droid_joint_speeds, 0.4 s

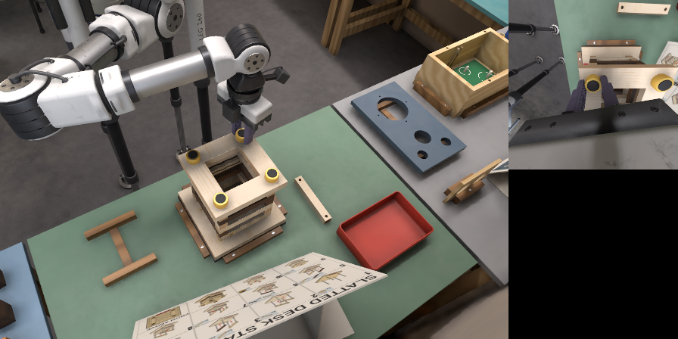R joints 61 94 -75 139 -76 97 -23, 544 48 205, 0 0 -100, 98 21 0, 27. Torso joints 661. Base. Camera 980 -242 841, -45 34 -83, 53 84 6

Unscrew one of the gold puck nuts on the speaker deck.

[0.01, 0.01, -0.01, 0.01, 0.00, -0.02, -2.07, 1.00, 0.002, 0.000, 0.000, 0.000]
